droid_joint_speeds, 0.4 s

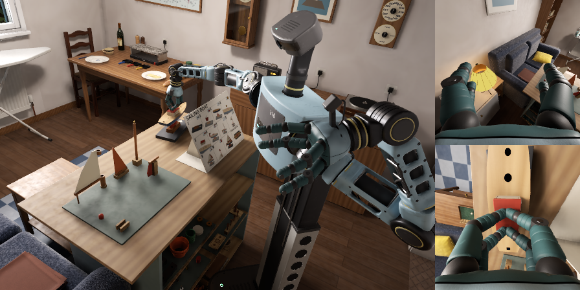R joints 29 77 -32 37 -94 76 -11, 329 -739 161, 7 -4 -100, -82 56 -8, 0, tips 18 -6 130, 19 3 129, -19 3 129, -19 -6 130. L joints 116 127 -51 134 -65 72 -79, 303 410 617, 94 -10 -32, -9 -100 3, 112, tips 19 66 131, 19 -66 131, -19 -66 131, -19 66 131. Torso joints 900. Base. Camera 542 818 924, -26 -80 -54, -96 25 8

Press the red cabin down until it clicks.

[-0.15, 0.14, 0.02, 0.19, 0.14, 0.00, 0.10, 1.00, 0.001, -0.059, 0.034, 0.000, 0.069, 0.057, 0.000, 0.070, 0.056, 0.000, -0.069, 0.059, 0.02, 0.03, -0.03, -0.01, 0.01, 0.00, -0.04, 0.00, 0.000, 0.000, 0.000, 0.000, 0.000, 0.000, 0.000, 0.000, 0.000, 0.000, 0.000, 0.000, 0.002, 0.000, 0.000, 0.000]
